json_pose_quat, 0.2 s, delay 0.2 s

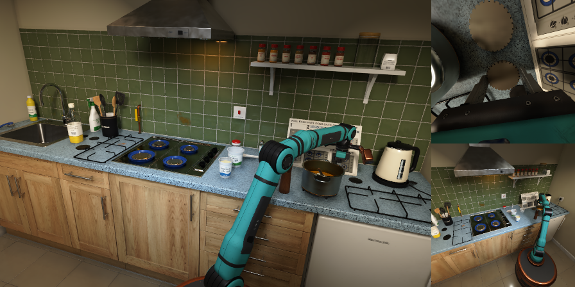R 829 -231 59, 0 0 -100, 98 18 0, 66. Base. Camera -705 -472 720, 76 54 -36, 59 -81 3
{"arm": {"position": [0.829, -0.231, 0.059], "rotation": [0.002, -0.642, -0.767, -0.001], "gripper": 0.066}, "base": [0.000, 0.000, 0.000]}

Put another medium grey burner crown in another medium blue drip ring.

{"arm": {"position": [0.838, -0.125, 0.142], "rotation": [0.002, -0.622, -0.783, 0.001], "gripper": 0.056}}
